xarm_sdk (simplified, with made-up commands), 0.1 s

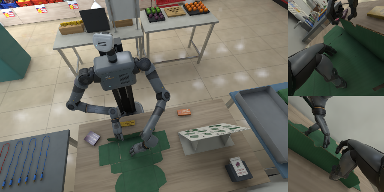R 453 -91 846, 43 -2 -90, 90 -3 43, 27, tips 17 17 107, 27 76 109, 6 44 75, -13 40 67. L 571 19 796, 3 -3 -100, 2 100 -3, 96, tips 17 12 121, 29 -106 123, 6 -107 124, -18 -107 121. Base. Camera 846 36 1975, -54 12 -83, 26 96 -4
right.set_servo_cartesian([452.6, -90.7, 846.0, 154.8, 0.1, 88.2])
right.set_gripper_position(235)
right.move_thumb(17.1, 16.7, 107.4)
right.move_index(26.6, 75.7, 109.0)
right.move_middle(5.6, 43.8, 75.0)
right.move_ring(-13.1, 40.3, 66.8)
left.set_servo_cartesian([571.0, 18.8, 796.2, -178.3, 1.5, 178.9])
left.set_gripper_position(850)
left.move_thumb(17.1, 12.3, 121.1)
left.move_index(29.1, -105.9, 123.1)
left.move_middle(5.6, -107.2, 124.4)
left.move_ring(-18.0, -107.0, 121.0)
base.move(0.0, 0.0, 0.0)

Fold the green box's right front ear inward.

right.set_servo_cartesian([459.4, -129.5, 852.6, 157.7, 0.0, 90.7])
right.set_gripper_position(307)
right.move_thumb(17.1, 9.7, 113.4)
right.move_index(26.6, 82.7, 115.0)
right.move_middle(5.6, 43.8, 75.1)
right.move_ring(-13.1, 40.0, 67.1)
left.set_servo_cartesian([568.3, 24.3, 773.1, -179.9, 0.1, 178.9])
left.set_gripper_position(775)
left.move_thumb(17.4, 7.4, 122.1)
left.move_index(29.2, -105.9, 123.1)
left.move_middle(5.6, -95.0, 127.0)
base.move(0.1, 0.0, 0.0)
